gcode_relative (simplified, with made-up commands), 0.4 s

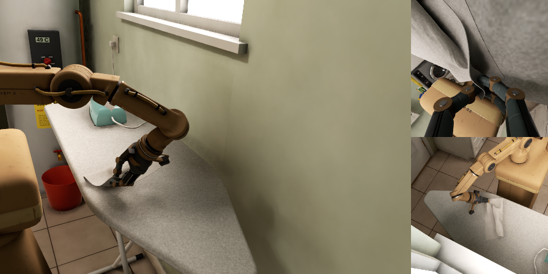R 356 -61 916, -43 48 -77, -6 -86 -50, 0, tips 0 -2 119, 10 4 122, -10 7 123. Camera 155 -717 1345, 53 75 -41, 84 -54 9

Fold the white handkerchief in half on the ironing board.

G91 G1 X-0.8 Y1.7 Z0.0 A0.0 B0.0 C0.0 S29.3
M100 (thumb) 0.0 -4.3 -0.2
M100 (index) 0.0 4.2 0.1
M100 (middle) 0.0 3.0 0.1
